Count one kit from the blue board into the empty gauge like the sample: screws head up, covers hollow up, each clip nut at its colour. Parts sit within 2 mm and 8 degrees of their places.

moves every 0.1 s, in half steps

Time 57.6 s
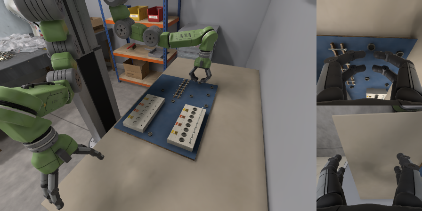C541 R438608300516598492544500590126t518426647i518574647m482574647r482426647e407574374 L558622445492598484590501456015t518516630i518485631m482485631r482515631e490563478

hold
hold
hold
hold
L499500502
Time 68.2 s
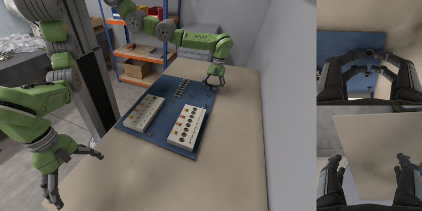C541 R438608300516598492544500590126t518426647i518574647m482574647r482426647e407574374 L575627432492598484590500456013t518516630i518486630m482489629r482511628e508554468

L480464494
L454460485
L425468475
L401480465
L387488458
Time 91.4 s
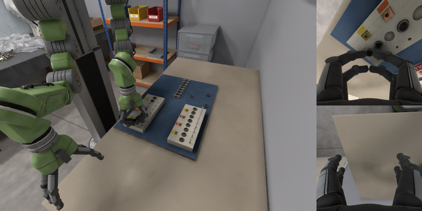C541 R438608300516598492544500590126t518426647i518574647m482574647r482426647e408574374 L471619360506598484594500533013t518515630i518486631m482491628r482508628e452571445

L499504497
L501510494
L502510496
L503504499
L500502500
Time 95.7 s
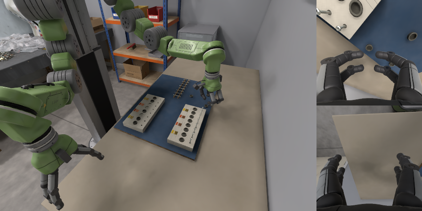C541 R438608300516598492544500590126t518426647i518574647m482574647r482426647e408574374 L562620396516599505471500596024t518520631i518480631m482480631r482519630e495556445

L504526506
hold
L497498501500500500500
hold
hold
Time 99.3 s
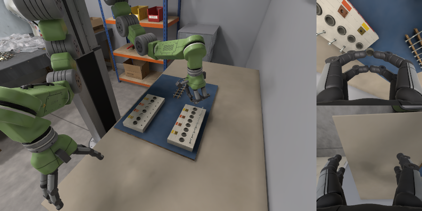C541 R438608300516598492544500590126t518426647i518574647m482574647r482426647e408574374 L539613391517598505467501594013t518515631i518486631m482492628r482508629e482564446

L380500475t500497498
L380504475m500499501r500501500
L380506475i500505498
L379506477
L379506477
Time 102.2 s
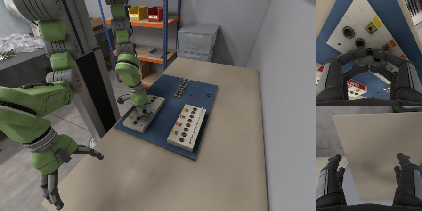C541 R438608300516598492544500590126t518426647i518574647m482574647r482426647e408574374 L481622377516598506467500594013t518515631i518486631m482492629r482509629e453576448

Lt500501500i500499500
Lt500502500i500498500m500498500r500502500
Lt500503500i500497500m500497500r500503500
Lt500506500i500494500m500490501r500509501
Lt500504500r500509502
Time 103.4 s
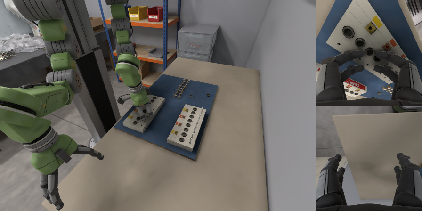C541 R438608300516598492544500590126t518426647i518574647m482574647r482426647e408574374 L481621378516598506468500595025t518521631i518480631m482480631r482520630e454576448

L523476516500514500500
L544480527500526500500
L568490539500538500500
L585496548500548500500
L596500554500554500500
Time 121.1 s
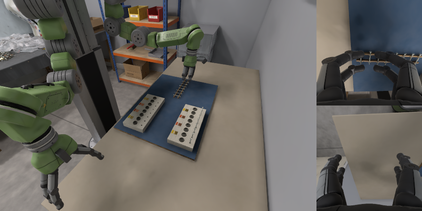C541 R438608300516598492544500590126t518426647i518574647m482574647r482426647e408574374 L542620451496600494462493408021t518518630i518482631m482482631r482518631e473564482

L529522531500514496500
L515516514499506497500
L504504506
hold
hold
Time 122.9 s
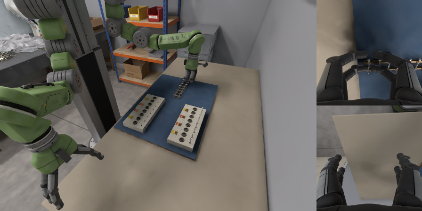C541 R438608300516598492544500590126t518426647i518574647m482574647r482426647e408574374 L547627455497600494456493410008t518513630i518489630m482490630r482510630e475566482

Lt500495500m500504500r500496500
Lt500495500i500505500m500505500r500495500
Lt500495500i500505500m500504500r500496500
L499496502t500501500i500501500m500501500r500499500
L496480498497500496500t500500498i500503497m500504497r500496497
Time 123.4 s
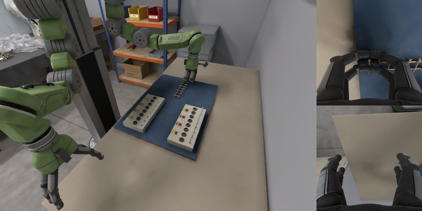C541 R438608300516598492544500590126t518426647i518574647m482574647r482426647e408574374 L547627455497600494456493410000t518507631i518493632m482493632r482507632e475566482

L491460491496500491500t500500498i500503497m500503497r500497497
L476448472493500483500t500497498i500504497m500505496r500495496
L460450450489500474500t500499500i500501499m500503498r500497498
Re501502498 L443460426485500468500e414516514
L432472409482502464500
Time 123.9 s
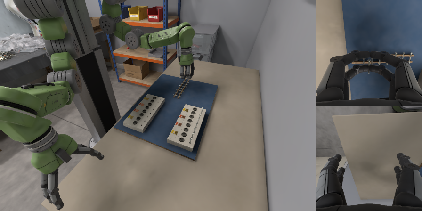C541 R438608300516598492544500590126t518426647i518574647m482574647r482426647e408575374 L540615444516598486455494411000t518507630i518494630m482493631r482507631e460568484

L427482400482502461500
L427488400480502460500i500502499
L427492402479500462500
L425494401479500462500
L425494401480502460500
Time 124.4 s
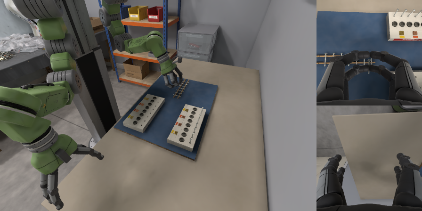C541 R438608300516598492544500590126t518426647i518574647m482574647r482426647e408575374 L523611419546584472453496412000t518507630i518494630m482493631r482507631e442576493

L425494401480502460500
L425494401479502462500
L424496403479502462500
L424496403479502462500
L425496401477502461500
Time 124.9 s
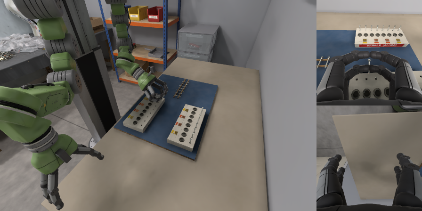C541 R438608300516598492544500590126t518426647i518574647m482574647r482426647e408575374 L502609389574553458451499413000t518507630i518494630m482493631r482507631e443582491

L424496403477502461500
L425496405479502462500
L432498414482502466500
L442500428483502471500
L458506447489502478500
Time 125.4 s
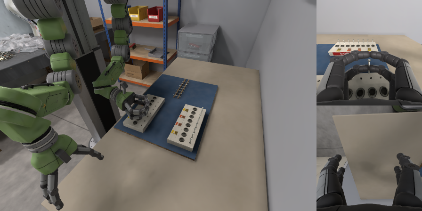C541 R438608300516598492544500590126t518426647i518574647m482574647r482426647e408575374 L483608364585518451450500413000t518507630i518494630m482493631r482507631e440584470

L471512465491502487500
L486510484
L495502497498502499500
hold
hold
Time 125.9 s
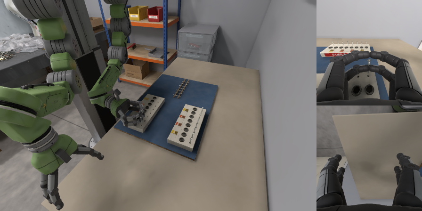C541 R438608300516598492544500590126t518426647i518574647m482574647r482426647e408575374 L479609358586510449449500414000t518507630i518494630m482493631r482507631e438584464

hold
L501510503
L501520503
L498524504
L495520504
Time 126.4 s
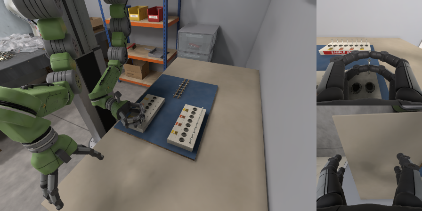C541 R438608300516598492544500590126t518426647i518574647m482574647r482426647e408575374 L479613358585511449449500414000t518507630i518494630m482493631r482507631e438584464

L497514505
L498502504
hold
hold
hold
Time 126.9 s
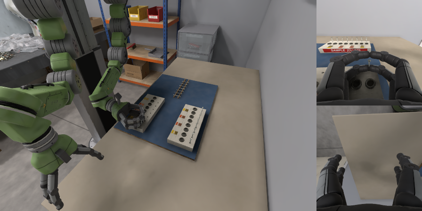C541 R438608300516598492544500590126t518426647i518574647m482574647r482426647e408575374 L479615359585511449449500414000t518507630i518494630m482493631r482507631e438584463

hold
Lt500501500i500500499m500501499r500499499
Lt500503500i500497500m500498499r500502499
Lt500504501i500494501m500496500r500504500
Lm500495500r500505500
hold
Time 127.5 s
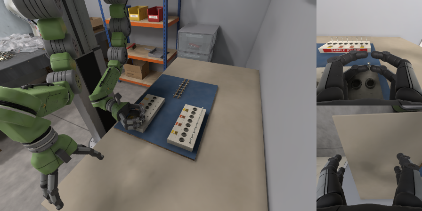C541 R438608300516598492544500590126t518426647i518574647m482574647r482426647e408575374 L479615359585511449449500414006t518511631i518489630m482489630r482511630e438584463

L496496503t500501500r500502500
L487484509
L482472518502500501500
L502464535505500507500
L530464551509498518500
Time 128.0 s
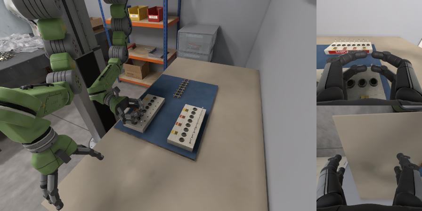C541 R438608300516598492544500590126t518426647i518574647m482574647r482426647e408575374 L477610362585514449449500414008t518512631i518488631m482488630r482512630e438585469

L556478571515498528500
L570494587518500534500
L575502595520500540500
L575506595520498540500
L576508593520498540500
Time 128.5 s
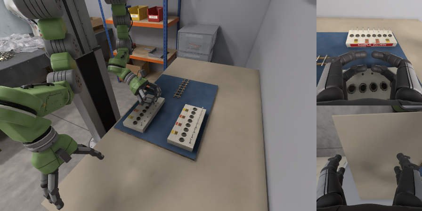C541 R438608300516598492544500590126t518426647i518574647m482574647r482426647e408575374 L495609385575548455449498414008t518512631i518488631m482488630r482512630e443582490

L575510595522498540500
L575508595522500540500
L573510594520500540500
L575512595520498540500
L577512595522498540500
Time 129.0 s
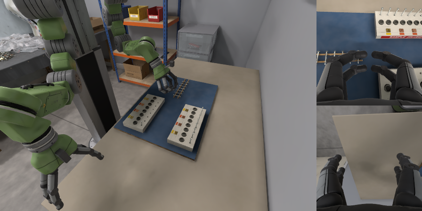C541 R438608300516598492544500590126t518426647i518574647m482574647r482426647e408575374 L517613413547582469451495413008t518512631i518488631m482488630r482512630e442577494

L576512597522500540500
L576512597522500540500
L574514596522500540500
L573514594522498540500
L566514586520498535500
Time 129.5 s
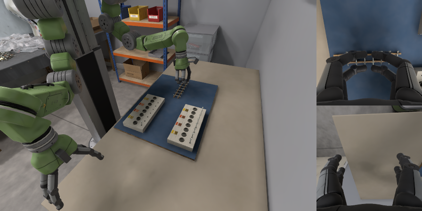C541 R438608300516598492544500590126t518426647i518574647m482574647r482426647e408575374 L536618439512598485454493412008t518512631i518488631m482488630r482512630e458570484

L557516574516500531500
L539524556513500522500
L524524537511500514500
L511516519
L504504506502500501500
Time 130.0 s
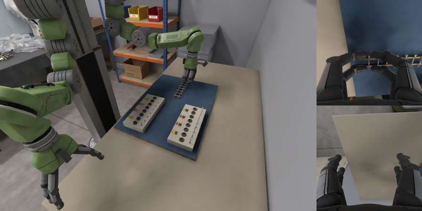C541 R438608300516598492544500590126t518426647i518574647m482574647r482426647e408575374 L544623449497600494454493411008t518512631i518488631m482488630r482512630e474564481

hold
hold
hold
hold
L497500501
L498502499
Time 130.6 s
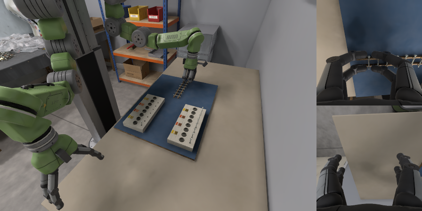C541 R438608300516598492544500590126t518426647i518574647m482574647r482426647e408575374 L544623449497600494454493411008t518512631i518488631m482488630r482512630e474565481

hold
hold
hold
L499508502500498500500
L499516502500496500500
L499516502
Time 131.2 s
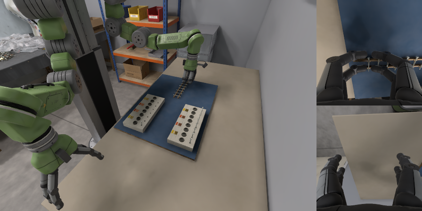C541 R438608300516598492544500590126t518426647i518574647m482574647r482426647e408575374 L544625449497600494456493411008t518512631i518488631m482488630r482512630e474565481

L499512502
L498508504
hold
hold
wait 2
Lt500497500i500503500m500503500r500497500
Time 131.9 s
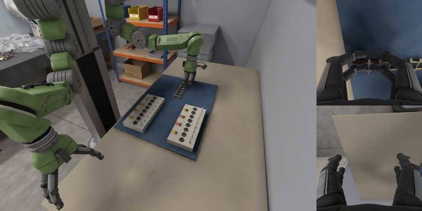C541 R438608300516598492544500590126t518426647i518574647m482574647r482426647e408575374 L544627449497600494456493410008t518512631i518488631m482488630r482512630e474566481

Lt500495500i500505500m500505500r500495500
Lt500495500
Lt500496500i500505500m500505500r500495500
L499496502t500499500i500502500m500502500r500498500
L496478498498500495500t500499498i500504498m500503498r500497498
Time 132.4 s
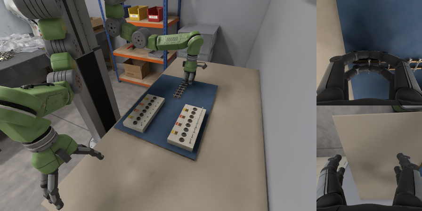C541 R438608300516598492544500590126t518426647i518574647m482574647r482426647e408575374 L544627449497600494456493410000t518507631i518493631m482493631r482507631e474566481

L491460491495500488500t500497498i500505497m500505497r500495497
L476450472489502481500t500497498i500505497
L458448450487506473500t500498499i500503498m500503498r500497498
L442458425482506464500
L431472411480506460500
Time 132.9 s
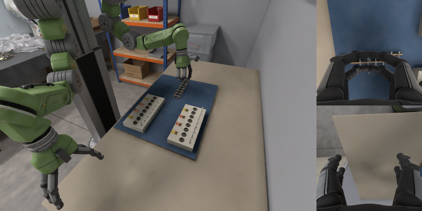C541 R438608300516598492544500590126t518426647i518574647m482574647r482426647e408575374 L535614435522596482451495413000t518506630i518494630m482493631r482507631e458569484

L426482404476506459500
L424488403474508458500
L424492403474508458500t500499499i500502498
L424494403474508458500
L422494402474508460500i500502499
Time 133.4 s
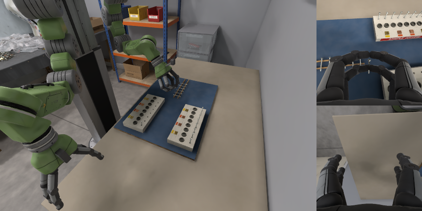C541 R438608300516598492544500590126t518426647i518574647m482574647r482426647e408575374 L515611408554575462444498417000t518507630i518494630m482493630r482507631e441577495

L421494404472508459500
L421494404472508459500
L421496404472508459500
L421498404469508459500
L423498405471508460500
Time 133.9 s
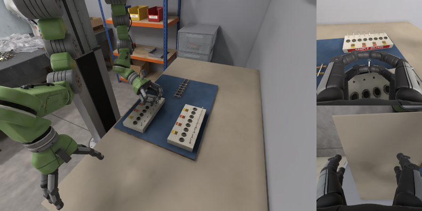C541 R438608300516598492544500590126t518426647i518574647m482574647r482426647e408575374 L495608381573538443439499421000t518507630i518493630m482493630r482507631e443584495

L427498414473508464500
L437500425475508469500
L452508444480506478500
L467514463487504486500
L484510483495504493500
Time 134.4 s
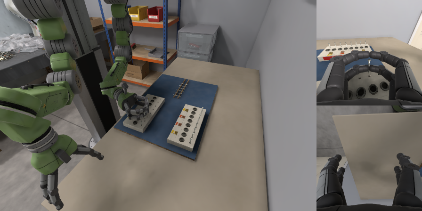C541 R438608300516598492544500590126t518426647i518574647m482574647r482426647e408575374 L482609364576511435435500424000t518507630i518494630m482493630r482507631e442589481

hold
hold
hold
hold
hold
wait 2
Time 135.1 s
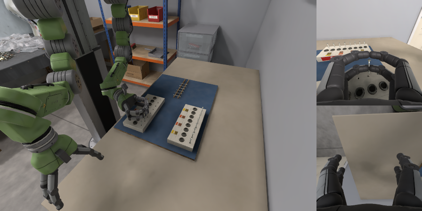C541 R438608300516598492544500590126t518426647i518574647m482574647r482426647e408575374 L482610364575511435434500425000t518507630i518494630m482493630r482507631e442589481

L500496504i500503498
Li500503498
Li500503498
Li500503499
L499504502i500502499
L499514502
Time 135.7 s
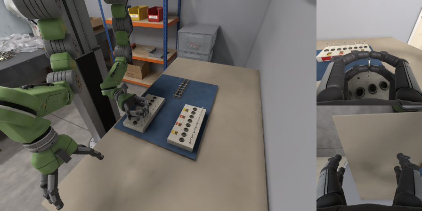C541 R438608300516598492544500590126t518426647i518574647m482574647r482426647e408575374 L482610364575511435434500425000t518507630i518494630m482493630r482507631e442589481

L498522504
L495524504
L495520504
hold
hold
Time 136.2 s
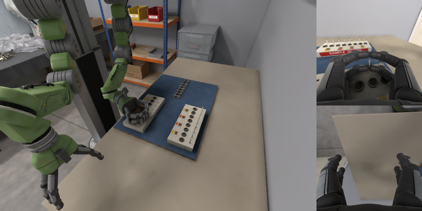C541 R438608300516598492544500590126t518426647i518574647m482574647r482426647e408575374 L482615365575511435434500425000t518507630i518494630m482493631r482507630e442589480

hold
Lt500500499
Lt500502500i500498500m500500499r500500499
Lt500505501i500495501m500497500r500504500
Li500494501m500496500r500505500
Lm500496501
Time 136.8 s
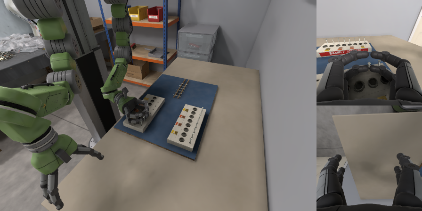C541 R438608300516598492544500590126t518426647i518574647m482574647r482426647e408575374 L482615365575511435434500425004t518511631i518490631m482491630r482510630e442589480

Li500498500
L494492508
L485478517m500499500
L492466529503498504500
L517460542509496513500
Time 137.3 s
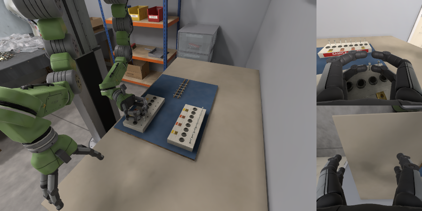C541 R438608300516598492544500590126t518426647i518574647m482574647r482426647e408575374 L480611368575512435435500424008t518512631i518488631m482488631r482512630e442589484

L546470559517496524500
L566488577526494533500
L577500587530492538500
L578506589530492542500
L577508591530492542500
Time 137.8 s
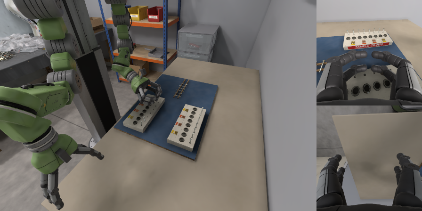C541 R438608300516598492544500590126t518426647i518574647m482574647r482426647e408575374 L497609388569549446439498421008t518512631i518488631m482488631r482512630e442583498

L577510591530492542500
L577512591529492544500
L577512591527492543500
L576514593526494545500
L579514592526494545500
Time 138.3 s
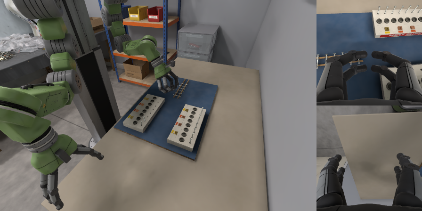C541 R438608300516598492544500590126t518426647i518574647m482574647r482426647e408575374 L516613411547581465445496417008t518512631i518488631m482488631r482512630e442577493

L579514592526492545500
L578516594526492545500
L573518589526492542500
L565518580523494539500
L549520563518494531500
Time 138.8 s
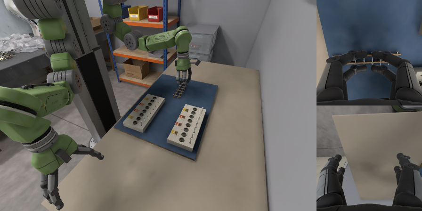C541 R438608300516598492544500590126t518426647i518574647m482574647r482426647e408575374 L535618435511598486453493412008t518512631i518488631m482488631r482512630e464568481

L532526543511496522500
L519522525508498511500
L505510512
hold
L499498502500500500500
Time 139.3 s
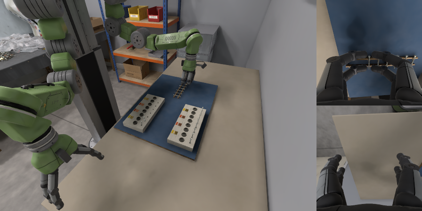C541 R438608300516598492544500590126t518426647i518574647m482574647r482426647e408575374 L541623444497600494456493411008t518512631i518488631m482488631r482512630e472566479

hold
hold
L500510500
L500518500500498500500
L498520499
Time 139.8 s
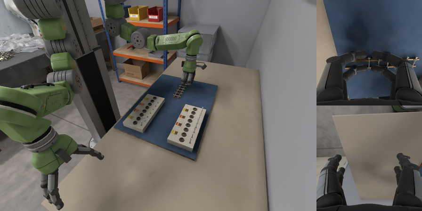C541 R438608300516598492544500590126t518426647i518574647m482574647r482426647e408575374 L541624443497600494456493411008t518512631i518488631m482488631r482512630e473566479

L499514502
L499508502
hold
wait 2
Lt500495500i500505500m500505500r500495500
hold
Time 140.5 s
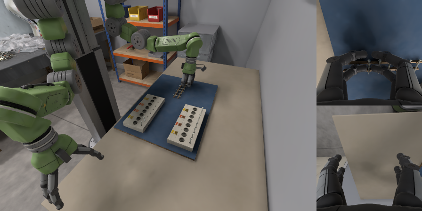C541 R438608300516598492544500590126t518426647i518574647m482574647r482426647e408575374 L541627443497600494456493410006t518511631i518489631m482488631r482512630e473567479

Lt500495500i500505500m500505500r500495500
Lt500496500i500505500m500505500r500495500
L497488501499500497500t500499498i500503498m500503498r500497498
L495468497497502492500t500497498i500505497m500505497r500495497
L481452484491504482500t500499498i500503497m500503497r500497497
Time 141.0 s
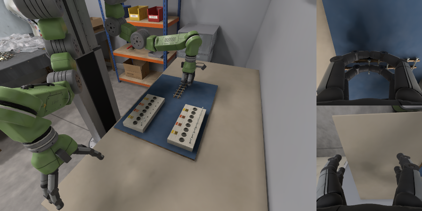C541 R438608300516598492544500590126t518426647i518574647m482574647r482426647e408575374 L541624443499600493456493411000t518507630i518494630m482493631r482507631e471567479

L465446462487504473500m500503498r500497498
Re501502498 L448454440482504464500i500502499e416514524
L434464419478506455500
L424476407475508451500
L421484404473508452500
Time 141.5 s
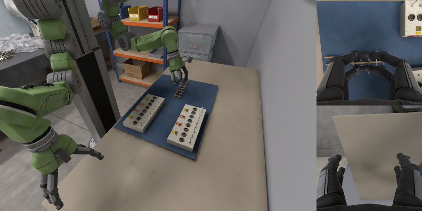C541 R438608300516598492544500590126t518426647i518574647m482574647r482426647e408575374 L530613427529593479450496413000t518507630i518494630m482493631r482507631e449572487

L420490405470508453500
L420492405470510453500
L418492406468510452500
L418492406468510452500
L418494406467510454500
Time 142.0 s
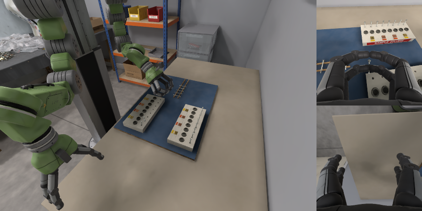C541 R438608300516598492544500590126t518426647i518574647m482574647r482426647e408575374 L509610401562564455442498418000t518507630i518494630m482493631r482507631e440580500

L419498404466510453500
L420500410466510456500
L428500421470508462500
L442504437475506469500
L458512454482506477500
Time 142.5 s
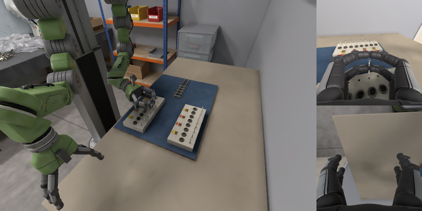C541 R438608300516598492544500590126t518426647i518574647m482574647r482426647e408575374 L489608375576518437436500423000t518507630i518494630m482493631r482507631e443588491

L473512473488504487500
hold
L497500501
hold
hold
